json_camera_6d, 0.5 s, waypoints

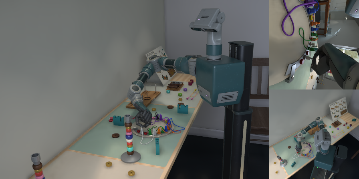R 35 202 1440, -30 86 -42, 89 10 -44, 0, tips 17 41 107, 19 51 109, 7 46 62, -10 43 55, -22 42 50. Base. Camera 699, -6 -95 -32
{"arm": {"position": [0.035, 0.202, 1.440], "rotation": [0.333, 0.504, 0.797, 0.893, 0.103, -0.439], "gripper": 0.000, "thumb": [0.017, 0.041, 0.107], "index": [0.019, 0.051, 0.109], "middle": [0.007, 0.046, 0.062], "ring": [-0.010, 0.043, 0.055], "little": [-0.022, 0.042, 0.050]}, "base": [0.000, 0.000, 0.000]}

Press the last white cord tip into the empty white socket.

{"arm": {"position": [0.035, 0.198, 1.439], "rotation": [0.331, 0.502, 0.799, 0.896, 0.099, -0.433], "gripper": 0.011, "thumb": [0.018, 0.028, 0.108], "index": [0.017, 0.065, 0.108], "middle": [0.007, 0.044, 0.070], "ring": [-0.010, 0.040, 0.062], "little": [-0.021, 0.039, 0.059]}, "base": [0.000, 0.000, 0.000]}
